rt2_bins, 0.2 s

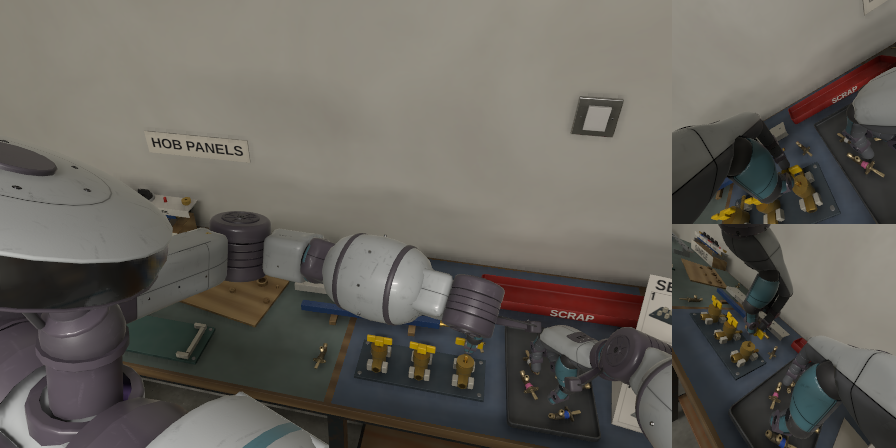R 689 -323 97, 3 12 -99, 70 70 11, 28, tips 21 24 153, 22 91 155, 9 54 93. L 679 -169 125, 5 2 -100, -90 -43 -5, 0, tips 22 -43 153, 25 -72 155, 9 -55 79. Base. Camera -62 -386 954, 66 47 -59, 56 -82 -3

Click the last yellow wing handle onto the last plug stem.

0 128 128 128 128 128 128 196 128 128 128 128 128 128 128 128 128 127 128 121 128 128 131 254 128 128 128 128 128 128 128 128 128 128 128 128
